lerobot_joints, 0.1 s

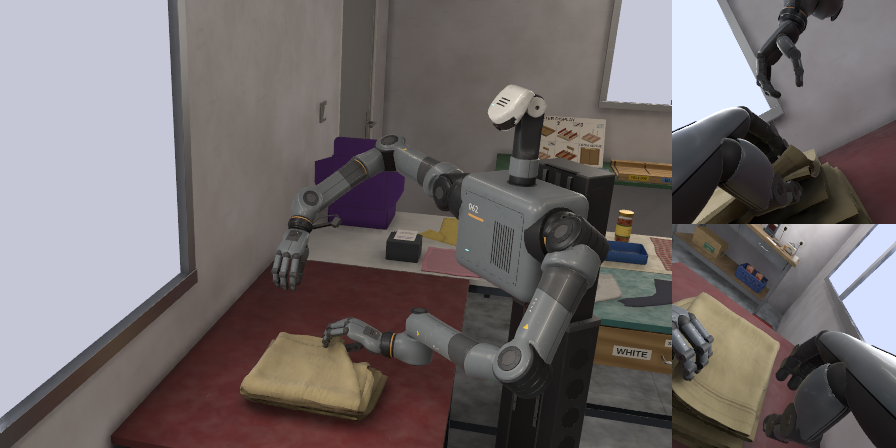R joints 4 101 -24 107 -43 33 120, 499 -306 209, 11 10 -99, 69 71 15, 40, tips 17 18 124, 26 75 125, 6 75 125, -15 75 121. L joints 40 27 -83 109 129 46 -75, 432 -191 75, 48 -61 -63, -54 35 -76, 22, tips 18 -28 124, 25 -66 125, 6 -67 124, -14 -66 121. Torso joints 689. Base. Camera 1131 1182 911, -43 -85 -32, -90 44 3
{"right_j1.pos": 3.5, "right_j2.pos": 101.3, "right_j3.pos": -24.1, "right_j4.pos": 107.3, "right_j5.pos": -43.2, "right_j6.pos": 33.0, "right_j7.pos": 120.3, "right_grip.pos": 42, "right_thumb_x.pos": 16.6, "right_thumb_y.pos": 18.3, "right_thumb_z.pos": 123.6, "right_index_x.pos": 26.1, "right_index_y.pos": 75.1, "right_index_z.pos": 124.7, "right_middle_x.pos": 5.6, "right_middle_y.pos": 74.9, "right_middle_z.pos": 124.6, "right_ring_x.pos": -15.1, "right_ring_y.pos": 74.9, "right_ring_z.pos": 121.3, "left_j1.pos": 40.0, "left_j2.pos": 27.3, "left_j3.pos": -82.6, "left_j4.pos": 108.8, "left_j5.pos": 129.4, "left_j6.pos": 45.8, "left_j7.pos": -74.6, "left_grip.pos": 23, "left_thumb_x.pos": 17.5, "left_thumb_y.pos": -27.6, "left_thumb_z.pos": 123.9, "left_index_x.pos": 25.3, "left_index_y.pos": -66.2, "left_index_z.pos": 124.5, "left_middle_x.pos": 5.6, "left_middle_y.pos": -66.5, "left_middle_z.pos": 124.2, "left_ring_x.pos": -14.3, "left_ring_y.pos": -66.2, "left_ring_z.pos": 120.6, "t1.pos": 689.0, "forward.pos": 0.0, "left.pos": 0.0, "turn_left.pos": 0.0}

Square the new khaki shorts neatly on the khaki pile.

{"right_j1.pos": 3.5, "right_j2.pos": 101.3, "right_j3.pos": -24.2, "right_j4.pos": 107.2, "right_j5.pos": -43.3, "right_j6.pos": 33.0, "right_j7.pos": 120.3, "right_grip.pos": 42, "right_thumb_x.pos": 16.7, "right_thumb_y.pos": 18.1, "right_thumb_z.pos": 123.6, "right_index_x.pos": 26.6, "right_index_y.pos": 75.3, "right_index_z.pos": 124.7, "right_middle_x.pos": 5.6, "right_middle_y.pos": 75.0, "right_middle_z.pos": 124.6, "right_ring_x.pos": -15.5, "right_ring_y.pos": 74.9, "right_ring_z.pos": 121.3, "left_j1.pos": 39.0, "left_j2.pos": 29.1, "left_j3.pos": -83.3, "left_j4.pos": 111.7, "left_j5.pos": 128.8, "left_j6.pos": 46.6, "left_j7.pos": -75.1, "left_grip.pos": 24, "left_thumb_x.pos": 16.5, "left_thumb_y.pos": -26.6, "left_thumb_z.pos": 123.9, "left_index_x.pos": 24.9, "left_index_y.pos": -66.5, "left_index_z.pos": 124.4, "left_middle_x.pos": 5.6, "left_middle_y.pos": -67.1, "left_middle_z.pos": 124.2, "left_ring_x.pos": -14.7, "left_ring_y.pos": -66.2, "left_ring_z.pos": 120.6, "t1.pos": 689.0, "forward.pos": 0.0, "left.pos": 0.0, "turn_left.pos": 0.0}
